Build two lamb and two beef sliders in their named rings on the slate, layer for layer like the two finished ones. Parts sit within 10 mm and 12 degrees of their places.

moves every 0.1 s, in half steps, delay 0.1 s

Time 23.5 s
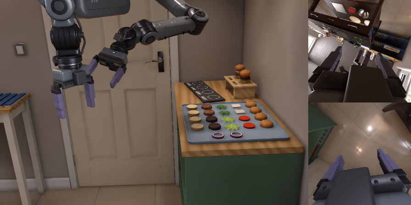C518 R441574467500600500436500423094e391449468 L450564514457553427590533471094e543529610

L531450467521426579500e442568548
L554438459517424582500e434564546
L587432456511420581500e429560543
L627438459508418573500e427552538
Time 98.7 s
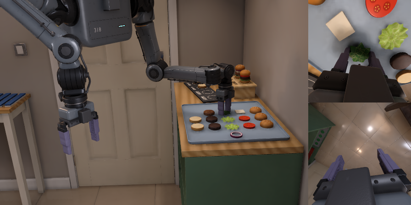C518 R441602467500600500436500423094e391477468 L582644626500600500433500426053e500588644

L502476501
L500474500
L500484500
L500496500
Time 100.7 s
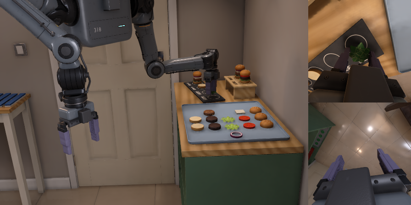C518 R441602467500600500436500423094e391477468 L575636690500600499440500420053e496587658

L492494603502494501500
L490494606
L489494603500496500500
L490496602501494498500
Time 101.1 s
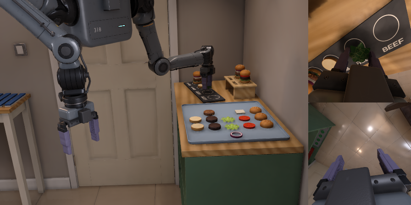C518 R441602467500600500436500423094e391477468 L573635714500600499443499418053e503585662

L492498598503494499500
L492500591502494501500
L493504576
L495512556502496501500e532478524
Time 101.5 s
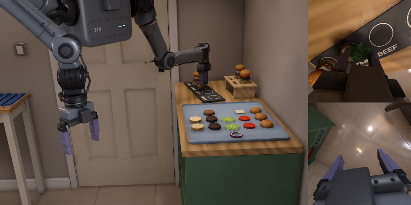C518 R441602468500600500436500423094e391477468 L571634735500600499447499415053e511580670

L495518529
L499518511
L499514502
L500504500501500498500
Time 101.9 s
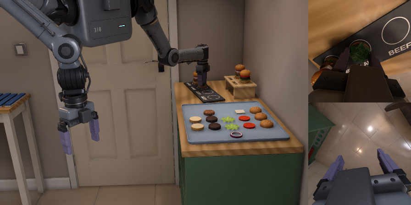C518 R441602467500600500436500423094e391477468 L570638741499600500448499414053e516577673

hold
L500500500
L500500500500500500512
hold
hold
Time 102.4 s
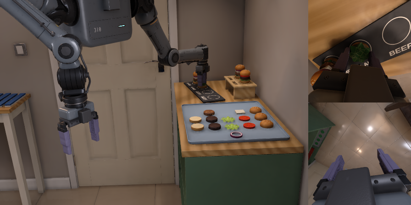C518 R441602467500600500436500423094e391477468 L570638741500600500448500414053e516577673

hold
L500498500
L501484498
L499470493
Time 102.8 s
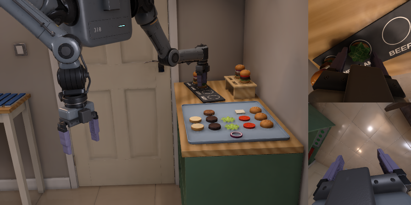C518 R441602467500600500436500423094e391477468 L570638741500600500448500414065e516577673

L497468471500502500500
L496474445500504500500
L494488419499506502500
L492498405499506502500
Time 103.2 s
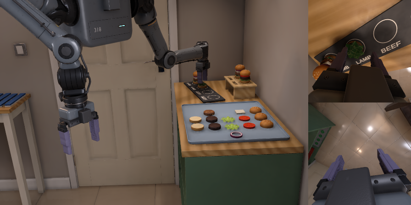C518 R441602468500600500436500423094e391477468 L570632734500600500447501415065e510580671

L492504398500506500500
L493508396498506499500
L492510398498506499500
L493508399500506500500e453510481
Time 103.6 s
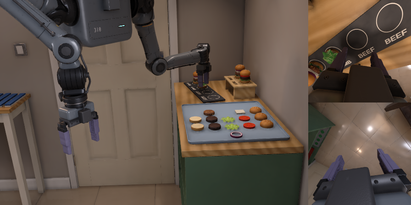C518 R441602467500600500436500423094e391477468 L568632712500600500443500418065e498585664

L492508398499506502500e458506489
L492510398497506501500e462506486
L493510399498506499500
L493508399500506500500
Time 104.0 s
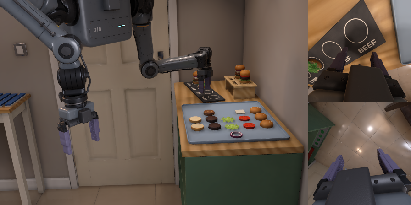C518 R441602468500600500436500423094e391477468 L567634689500600500439500421065e488587660

L493506399500506500500
L493508399498506499500
L493508399497506501500
L492508398499506502500
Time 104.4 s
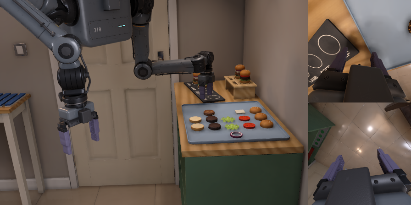C518 R441602468500600500436500423094e391477468 L565636666500600501436501423065e481588658

L493508399500506500500
L492508400498506499500e508500502
L494506401498506499500e515500501
L494506410500504500500
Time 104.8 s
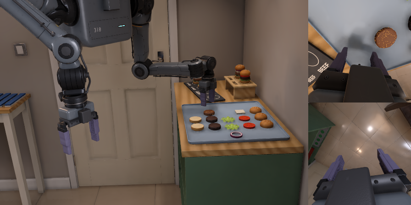C518 R440602467500600500436500423094e391477468 L564638643500600500432500427065e481587659

L494504431
L497502455
L500502479
hold
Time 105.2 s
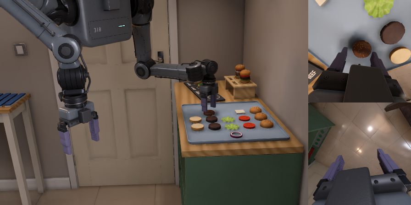C518 R441602467500600500436500423094e391477468 L563639627500600501431501428065e485588659

L498500499
hold
L500502500500502500497
L500516500499502502496
